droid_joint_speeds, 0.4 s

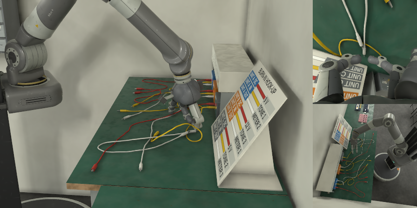R joints 57 38 19 99 -15 40 -132, 547 -383 34, 24 -1 -97, 12 99 2, 15, tips 0 -21 158, 30 125 157, 0 18 160, -30 124 158. Torso joints 677. Base. Camera -120 -1391 560, 43 83 -35, 89 -46 0

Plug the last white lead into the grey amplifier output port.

[0.01, 0.06, 0.00, -0.01, -0.01, -0.05, -0.02, 0.90, 0.000, 0.000, 0.000, 0.000, 0.000, 0.000, 0.000, 0.000, 0.000, 0.000, 0.000, 0.000, 0.000, 0.000, 0.000, 0.000]
